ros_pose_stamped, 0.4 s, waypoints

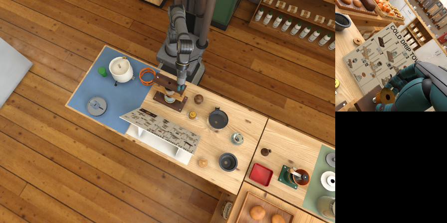R 435 230 292, 0 0 -100, 96 27 0, 23, tips 13 21 105, 18 57 106, 3 56 105. Base. Camera 848 397 1346, -23 -15 -96, -46 89 -3
pose: {position: {x: 0.4354, y: 0.2300, z: 0.2922}, orientation: {x: -0.606, y: -0.795, z: 0.000, w: 0.000}}
gripper: {position: 0.0230}
thumb: {thumb_x: 0.0126, thumb_y: 0.0208, thumb_z: 0.1046}
index: {index_x: 0.0182, index_y: 0.0566, index_z: 0.1055}
middle: {middle_x: 0.0031, middle_y: 0.0561, middle_z: 0.1053}
base: {forward: 0.0000, left: 0.0000, turn_left: 0.000}

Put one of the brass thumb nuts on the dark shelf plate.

pose: {position: {x: 0.4384, y: 0.2330, z: 0.2743}, orientation: {x: -0.640, y: -0.768, z: 0.000, w: -0.001}}
gripper: {position: 0.0082}
thumb: {thumb_x: 0.0137, thumb_y: 0.0335, thumb_z: 0.1015}
index: {index_x: 0.0176, index_y: 0.0479, index_z: 0.1033}
middle: {middle_x: 0.0033, middle_y: 0.0525, middle_z: 0.1042}
